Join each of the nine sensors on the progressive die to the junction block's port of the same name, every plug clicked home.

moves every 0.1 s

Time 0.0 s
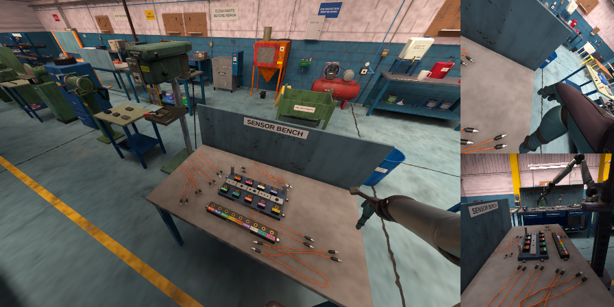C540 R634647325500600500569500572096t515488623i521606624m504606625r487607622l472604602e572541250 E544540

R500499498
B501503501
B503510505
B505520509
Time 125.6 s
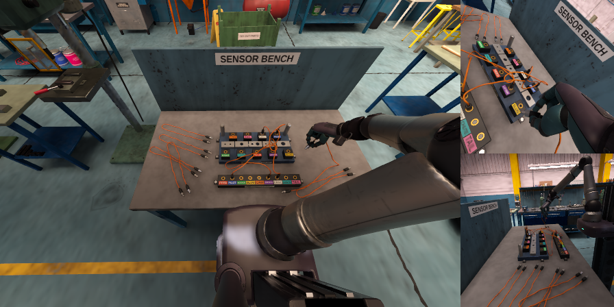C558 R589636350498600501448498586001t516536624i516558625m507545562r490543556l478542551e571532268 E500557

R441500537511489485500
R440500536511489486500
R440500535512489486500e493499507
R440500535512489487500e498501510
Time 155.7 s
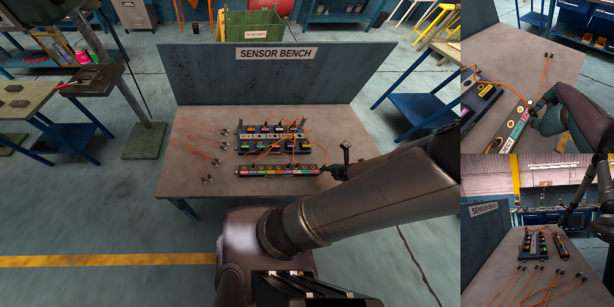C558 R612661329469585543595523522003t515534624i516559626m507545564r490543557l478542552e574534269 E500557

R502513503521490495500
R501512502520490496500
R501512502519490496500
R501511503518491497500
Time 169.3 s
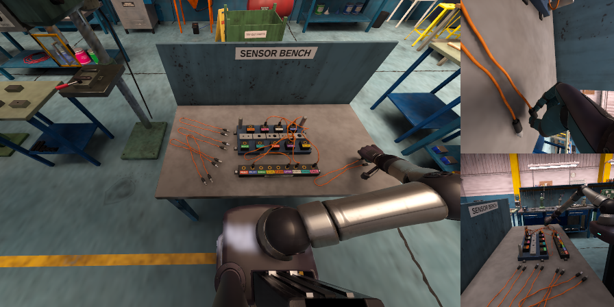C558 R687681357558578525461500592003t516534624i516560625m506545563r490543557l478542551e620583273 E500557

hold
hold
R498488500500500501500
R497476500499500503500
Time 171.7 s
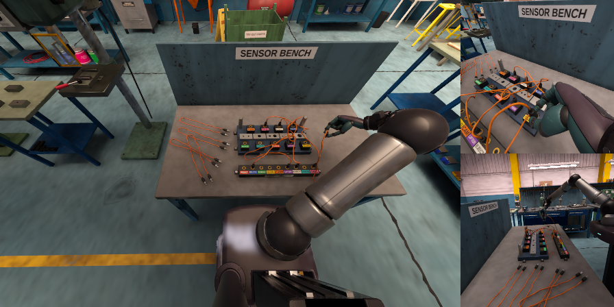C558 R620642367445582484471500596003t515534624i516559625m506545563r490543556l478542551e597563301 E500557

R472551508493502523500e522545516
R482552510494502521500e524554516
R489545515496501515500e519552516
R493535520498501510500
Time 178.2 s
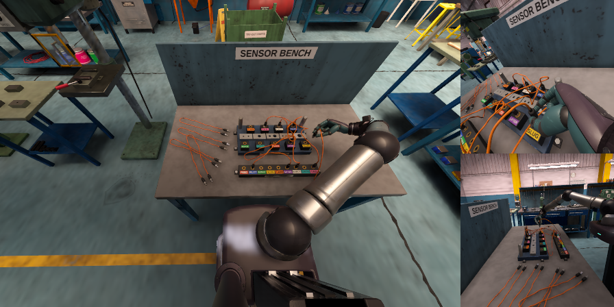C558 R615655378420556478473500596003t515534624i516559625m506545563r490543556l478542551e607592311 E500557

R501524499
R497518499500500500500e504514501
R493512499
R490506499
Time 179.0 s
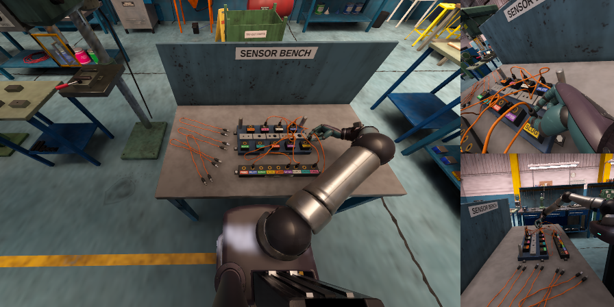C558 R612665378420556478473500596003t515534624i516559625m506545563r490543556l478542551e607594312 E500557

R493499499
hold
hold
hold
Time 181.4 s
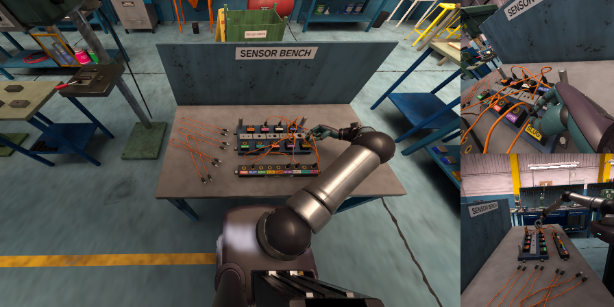C558 R610666378420556477473500596003t515534624i516559625m506545563r490543556l478542551e606594312 E500557

R499504499
R499503499501500500500
R499503499502500501500
R499503498504500501500
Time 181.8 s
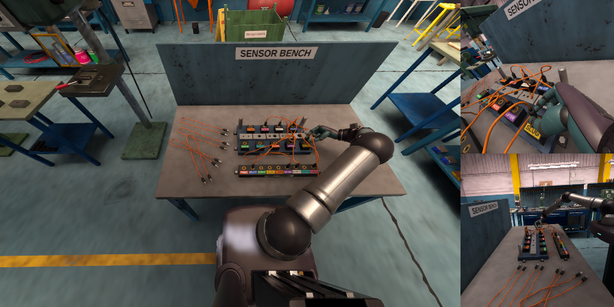C558 R610667378420556478473499596003t516534624i516559625m506545563r490543556l478542551e607595312 E500557

R499503498504500501500t500509497i502492497
R499503498t499510497i501490497
Rt499512496i502489496
Rt499513496i502487496m500500499
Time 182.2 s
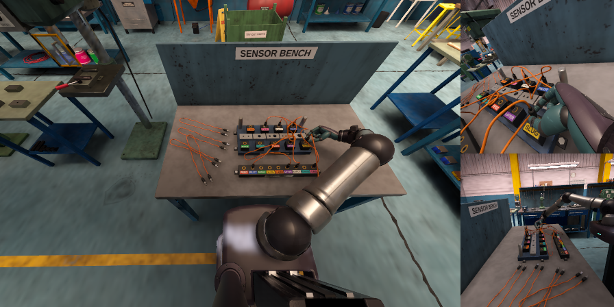C558 R610667378419556480473495596002t517535624i516559625m506545563r490543556l478542551e607596312 E500557

R498502499500500500500t499515495i502485495
hold
Ri502485494
Rt499516494i503484494
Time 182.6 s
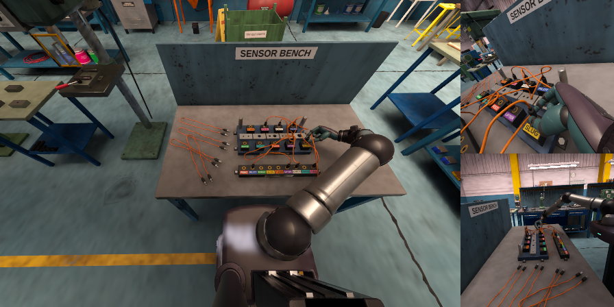C558 R610667379419555480473495596002t517535624i516558625m506545562r490543556l478542551e607596312 E500557

R498502498501500497500t500525490i504476489
R498502498502500493500t501526489i505475489
R498503497504501493500t500527489i504475488
R498504497505501496500
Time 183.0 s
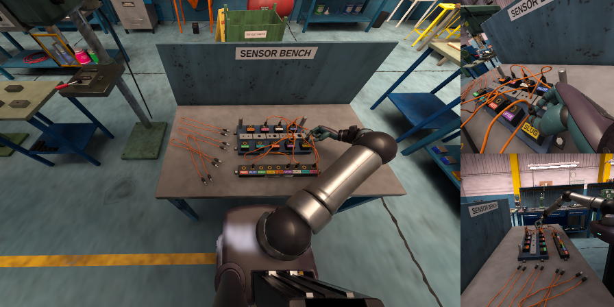C558 R610668378422560482473494596001t517535624i516558625m506545562r490543556l478542551e607593311 E500557

R498506496506500499500
R499507496507500501500
R499508496507500501500
R499509497506500501500e507508493
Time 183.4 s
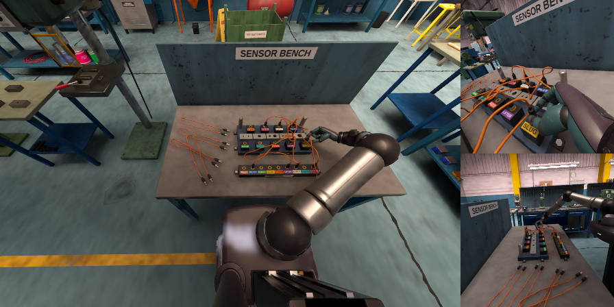C558 R610669378422561487474486595001t519536624i516558625m506545562r490543556l478542551e608593310 E500557

R499508497504500501500
Rt497525489i505474488
hold
R498507498
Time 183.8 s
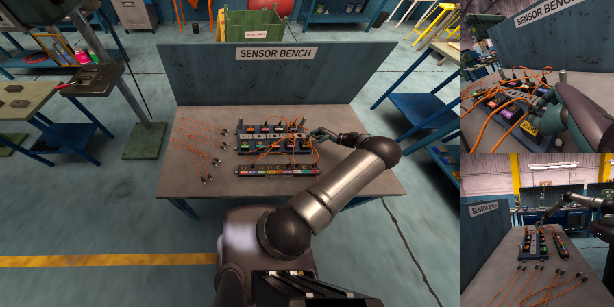C558 R610669378421560489474483595000t519536624i516558625m506545562r490543556l478542551e610595309 E500557

hold
hold
R498505499501500500500
R498506499503500500500t496525489
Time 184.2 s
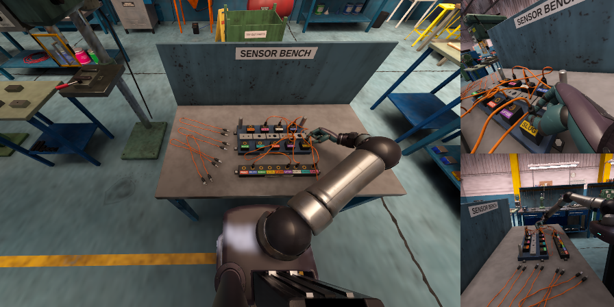C558 R610670378421560490474482595000t519536624i516558625m506545562r490543556l478542551e610595309 E500557

hold
hold
R498506499
hold
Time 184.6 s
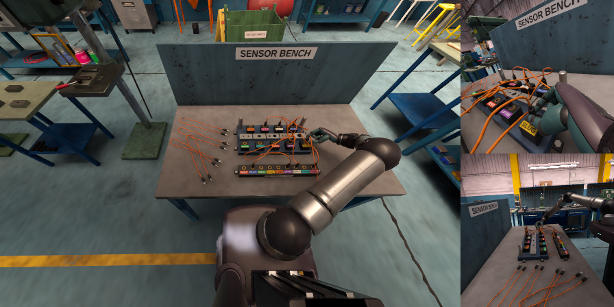C558 R611670378421560491474479594000t519536624i516559625m506545562r490543556l478542551e610596308 E500557

Rt495525489i505473487
hold
R498504499496500499500
R498501500491500497500
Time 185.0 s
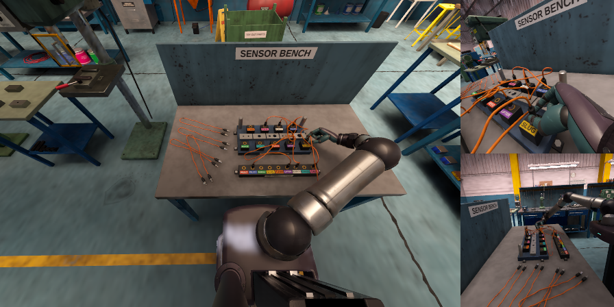C558 R611670378421560490474481595000t519536624i516559625m506545562r490543556l478542551e610596308 E500557

R498499500488500496500t494525489
R498497500487500496500
R499496500490500496500
hold
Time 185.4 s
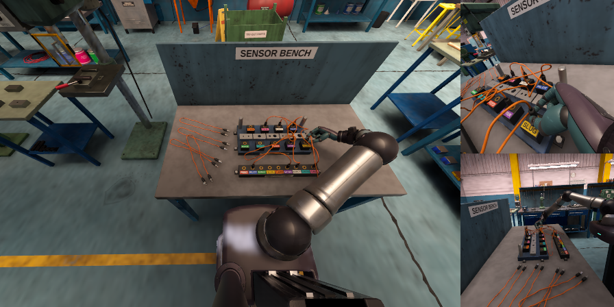C558 R610669378423561482473494596001t516536624i516558625m506545562r490543556l478542551e607593311 E500557

R499498499497500499500
hold
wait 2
Rt498520492i504479491
Rt499507498i501493498
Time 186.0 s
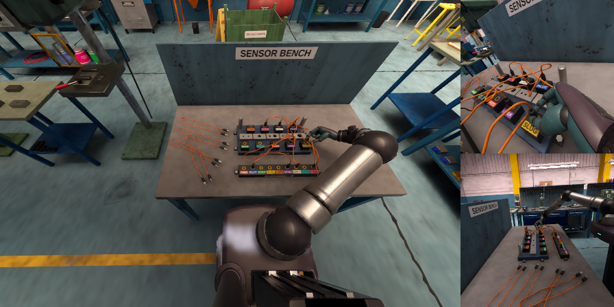C558 R610669378423561481473497596001t515536624i516558625m506545562r490543556l478542551e606592311 E500557

Rt500499500i500501500
Rt500497500i499503500
Rt500495500i500504500
R499499499
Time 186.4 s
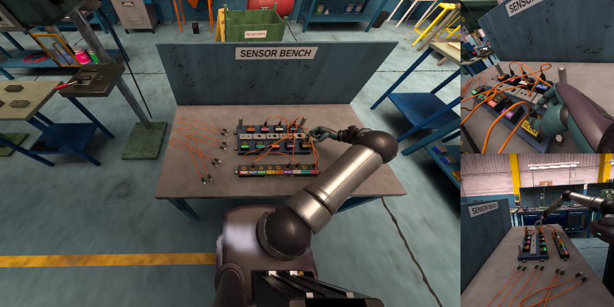C558 R610669378423561481473497596007t515531624i516562625m506545562r490543556l478542551e606592311 E500557

Rt500497500i500502500m500500501r500500501l500500501
Rt500498500m500499505r500499502l500499504
R500498499m500497506r500498506l500499503
R506491501i499501500m500499507r500499504l501498505
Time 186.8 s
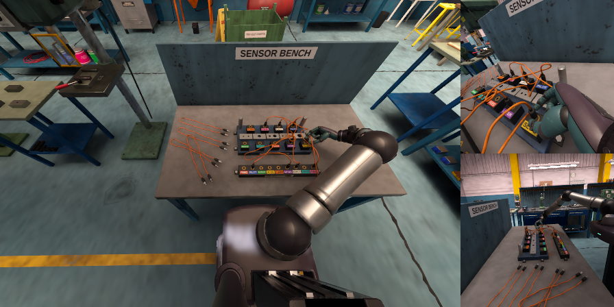C558 R610669378423561481473497596009t515529624i516564625m506542567r490541560l478541554e606592311 E500557

R513482502501500499500m500500504l500500503
R518468502502501494500m500500503r500500502l500500503
R519457500503501488500m500500502l500500502
R518447496504502482500m500500502r500500502e488449487
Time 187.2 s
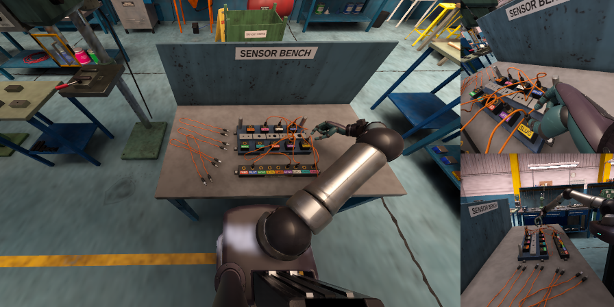C558 R617658379428568483474497596010t515529624i515565625m506542571r490541563l478540558e605588310 E500557

R518444492505502479500m500500502r500500502e483442483
R525448487506502477500r500500502l501500501e484447480
R534457482506502477500m500501502e486457481
R543470478505502476500r500499501e491469481
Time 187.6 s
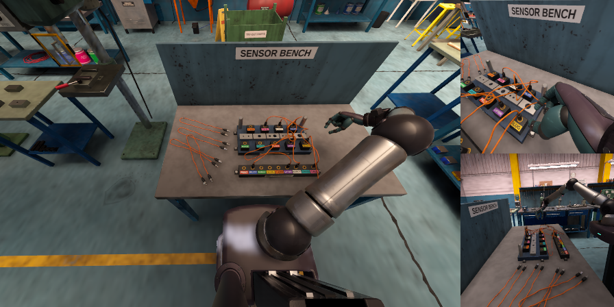C558 R627643375448585489476497597010t515529624i515565625m506542573r490541565l479540559e600570304 E500557

R548481476505503476500r500499501l500499501
R550490475505502476500
R552495474505502476500
R552497474505502476500
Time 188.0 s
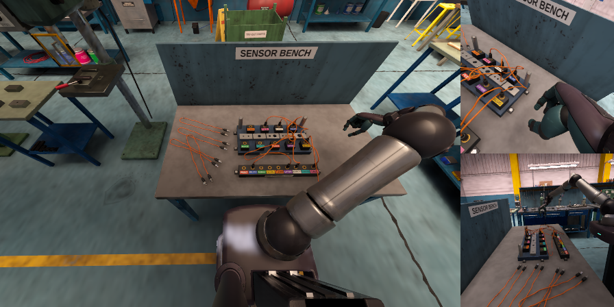C558 R645640367473596496477498597010t515529624i515565625m506543574r490540566l478539560e599563299 E500557

R552498474505502476500
R552499474505502476500e503491484
R551501474505502476500e504493483
R550507474504502476500e505496484
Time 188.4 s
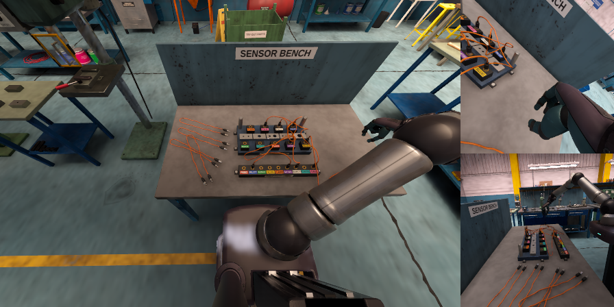C558 R664640359501600502479498598010t515529624i515565625m506543574r490540566l478539560e599560294 E500557

R548514476504502476500e506499486
R543525478504502476500e508501487
R537536481504502476500e510504486
R527547485504502475500e512506484
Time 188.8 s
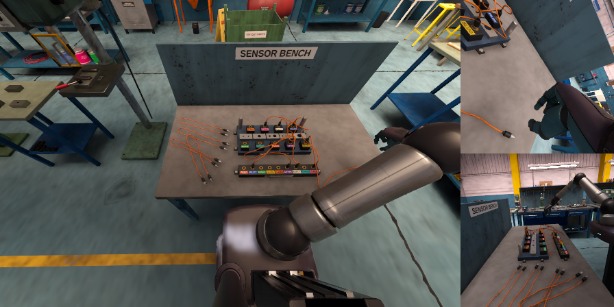C558 R680649353528596506481499598010t515529624i515565625m506543574r490540566l478539560e602560289 E500557

R519554488504502475500e516510480
R512557491504502476500e523516472
R508556492504502478500e531526462
R505550494503502481500e534534454
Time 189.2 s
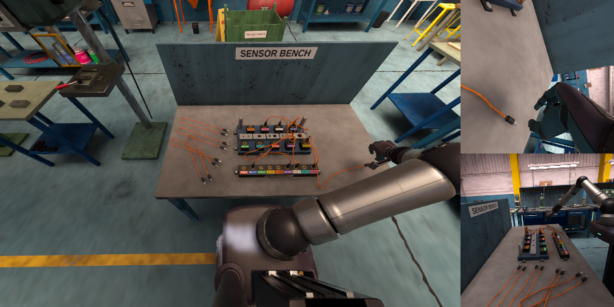C558 R686668350553585509483499599010t515529624i515565625m506543574r490540566l478539560e609565281 E500557

R503542495502501485500e533540452
R502532497e526537461
R501524497500500495500e519531474
R500514499
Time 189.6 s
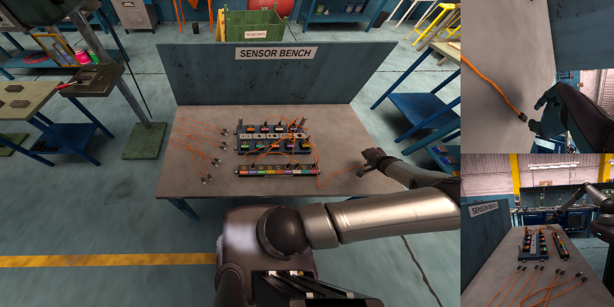C558 R687679349561579510484500599010t515529624i515565625m506543574r490540566l478539560e618577268 E500557

hold
hold
hold
hold
R505503498500496500500
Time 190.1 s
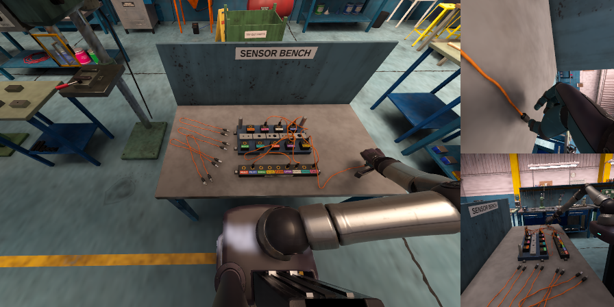C558 R687680349561578510484500599010t515529624i515565625m506543574r490540566l478539560e619579266 E500557

R510508498500492499500
R512513498501489499500
R511516498501489499500
R507515499
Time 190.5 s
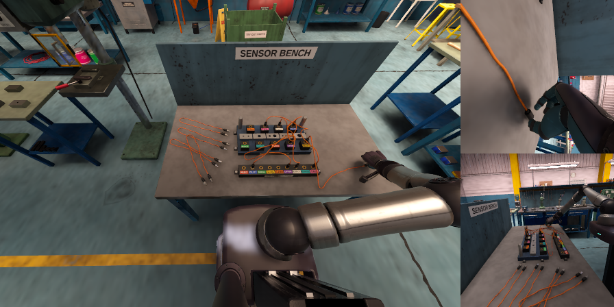C558 R691684349561578517473500596010t515529624i515565625m506543574r490540566l478539560e620583270 E500557

R504512500
R501507500
hold
hold
Rt501505500i501495500
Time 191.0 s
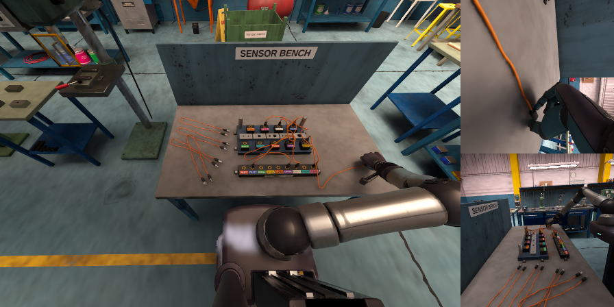C558 R692687349561577518471500596010t514529624i515565625m506543574r490540566l478539560e622586271 E500557

hold
Ri501494500
Rt501504500i501493500
Rt500504500i501493500
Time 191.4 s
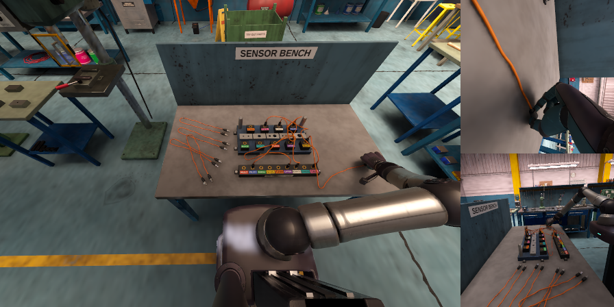C558 R692687349561577519471499596004t515533624i515561626m506543574r490540566l478539560e622586271 E500557

Rt500500499i501495499
Rt501506498i502491497l501500499
R500501498499500500500t501513495i502486494m500500497r500500497l501500497
Rt502518494i503482493
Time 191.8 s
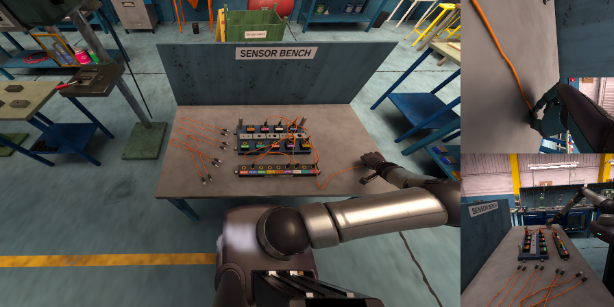C558 R692687349560577519471499596002t515534624i516559626m506543573r490540565l479539559e622586271 E500557

Rm500500497r500500497
Rm500500497r500500497l501501497
Rm500500497
Rm500500497r500500497
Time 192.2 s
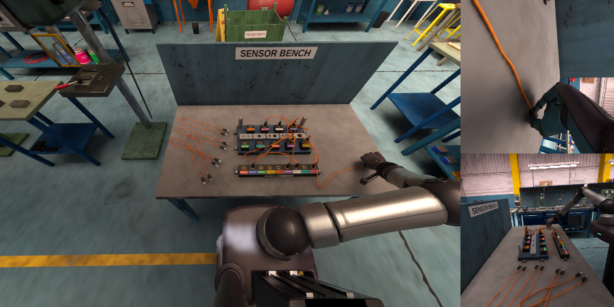C558 R692687349560578518471500596001t515535624i516559626m507543570r490540562l479539556e622586271 E500557

Rm500500497r500500497l500500498
R499500499
R499497499m500500497r500501497l500500498
R499494499
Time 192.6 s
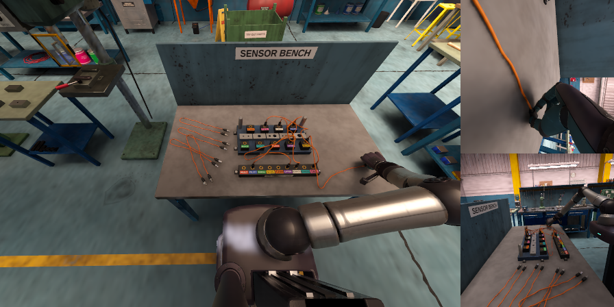C558 R692686349560578518471500596002t515534624i516559626m507544566r490540558l479540553e621586271 E500557

R499489500t501513496i502486495m500500497l500501499
R499486500t501508498i502491497m500501498r499501499l500501499
R499485500t501507498i501493497r499502499
R499486499i501493498l500501500
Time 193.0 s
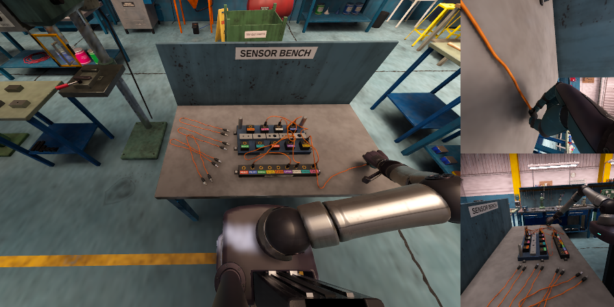C558 R692682349560578518471500596003t515534624i516559625m507545563r490542556l478541551e620583272 E500557

hold
hold
hold
hold
R498488500500500501500e497493500
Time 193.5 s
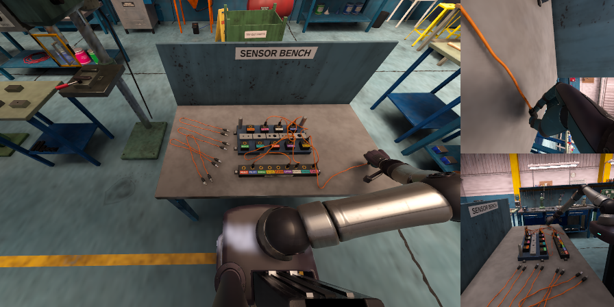C558 R692681349560578518471500596003t515534624i516559626m507545563r490543556l478542552e619581272 E500557

R497475500500499502500
R494459500499498505500
R491449500497497509500
R489440501496496512500
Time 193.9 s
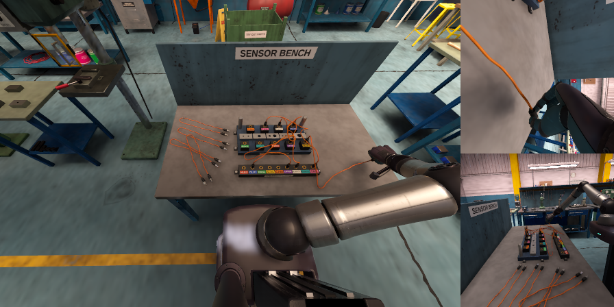C558 R690670349556581518469500595003t515534624i516559626m507545563r490543556l478542552e615573275 E500557

R487435502495495514500t501508498i502491497e473466523
R484432501495495515500t501510497i502489496e476472517
R481433501494495515500t501512497i502488496e479476513
R474437502494495515500t502514496i502487496l500500499e479478511
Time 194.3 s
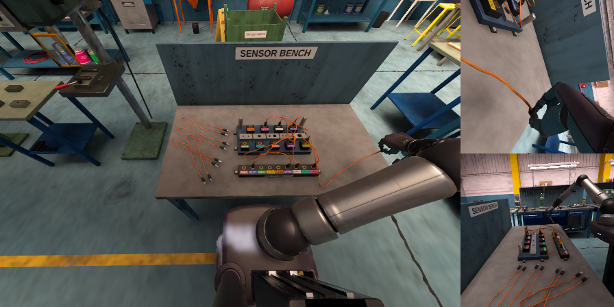C558 R685649350541590517464499593003t515534624i516559625m507545563r490543556l478542552e606562282 E500557

R465443504494495515500t502515495i502485495e479479509
R454455505494495515500t502516494i503483493e478478507
R445467506493495515500e477478505
R437480508493495515500e477479505
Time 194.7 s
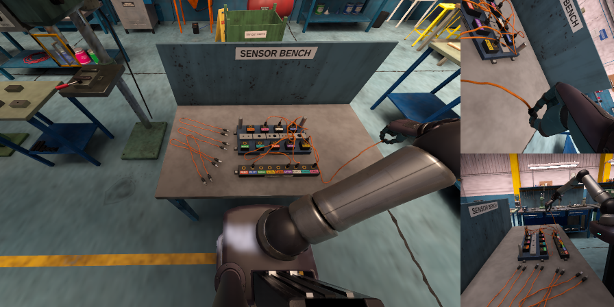C558 R673634351526596513459499591002t515535624i517558626m507545563r490543556l478542551e598554284 E500557

R434490508493495515500i502484494e477482505
R433496508493495515500e478484505
R433499508493495515500t502515495i501486495e480486505
R433499508493495515500t502513496i500487495e481487506
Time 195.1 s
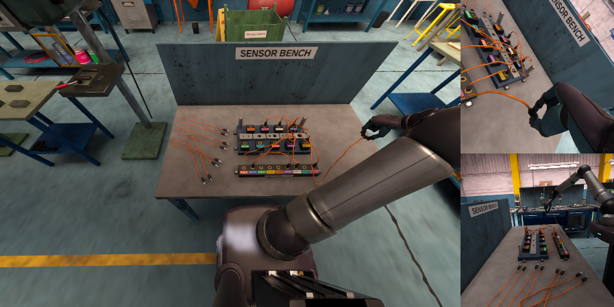C558 R648631354507600505454499589002t515535624i517559626m507545563r490543556l478542551e591548286 E500557

R432499508492495515500t502511497i500488496m500501499e481489506
R433499508492495514500t502509498i501490497e482490506
R433499508492494514500t502508498i501492498e483491506
R433499507492494514500t502507498i501493498e484492506
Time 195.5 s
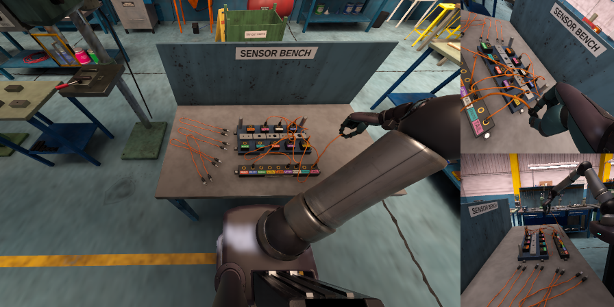C558 R625631357490599495449499586003t515534624i516559626m507546562r490543556l478542551e585544288 E500557

R432499504492494514500m500499501e484493505
R432500499491495514500l501500501e484492503
R433500493491495513500e484491501
R435500485491495513500t501508497i502491497e484490498
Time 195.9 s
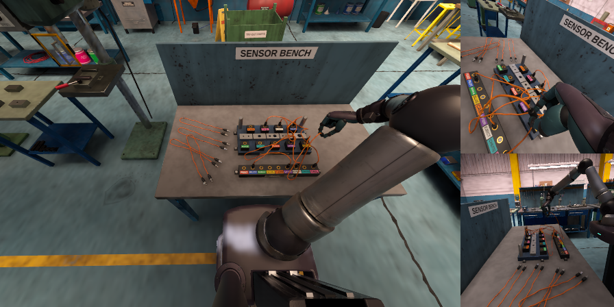C558 R605631358477596486444499583003t516534624i516559626m507545563r490543556l478542551e579541289 E500557

R437500479491495513500i501492498e484490495
R439501473491495513500t501507498
R441502468491495513500t501509498i501491497
R444509466490495513500t500507498i501492497
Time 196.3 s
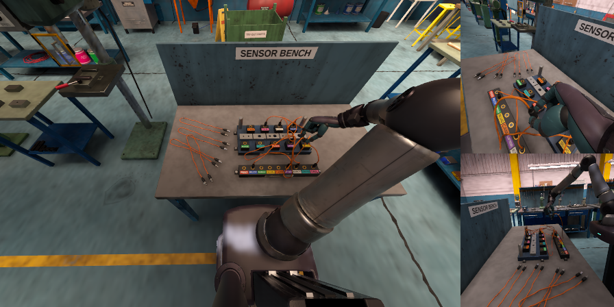C558 R581631349463589473439499579003t516534624i516559626m507545563r490543556l478542551e574538287 E500557

R447518466490494513500t501509498i502490497
R453532470490494513500t501508498i501493498
R461545475490494513500e521518520
R470556482489495513500t501507498e533530531
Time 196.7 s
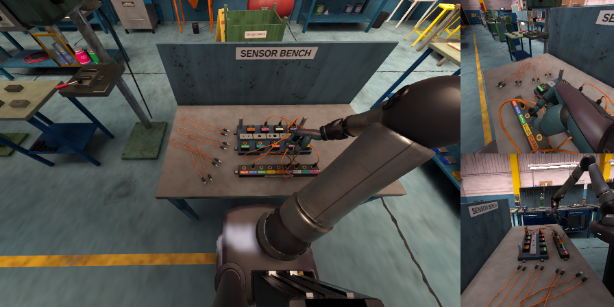C558 R564640339453579460434498575003t516534624i516559626m507545563r490543556l478542551e575539290 E500557

R478562488489495512500i501492497e539542539
R485563495490495511500t501508498i501491497e538550543
R488560501491495510500t501510497i502489497e533554543
R491550508494497507500t500512497i502487496e524548537
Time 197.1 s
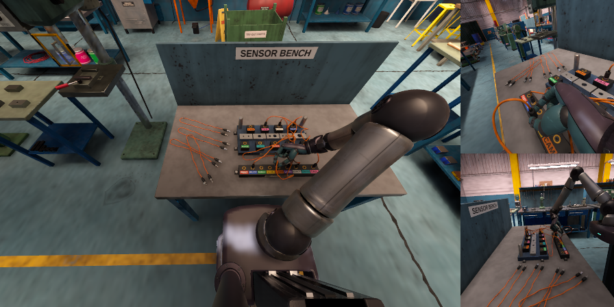C558 R557660336445566448430498571003t515534624i516559626m507545563r490543556l478542551e587555303 E500557

R493538514496498504500t501513496i503485495l500500499e514538529
R496524517t501516495i503483494e507526520
R497514517t502514495i503484494
R498506512t501509498i501490497m500501499
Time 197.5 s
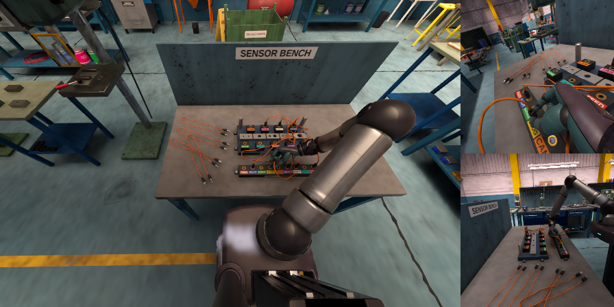C558 R556670341444562445428498570002t514534624i517558626m507545563r490543556l478542551e591566311 E500557

Rt501508498
Rm499500500l501500501
R500499500
Rm500499501
hold
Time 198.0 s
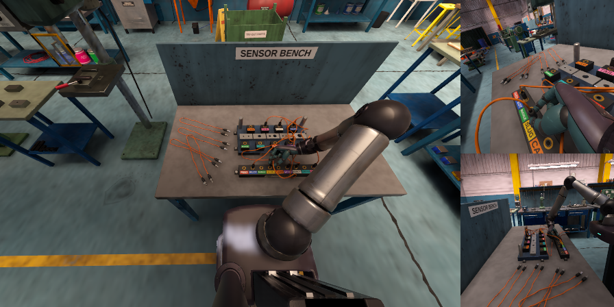C558 R556671343444562445429498570003t514534625i516559626m506544563r490543556l478542551e591566312 E500557

hold
R500501499498500500500
R500502500496500500500
R500503500494500499500
R500504501494500499500
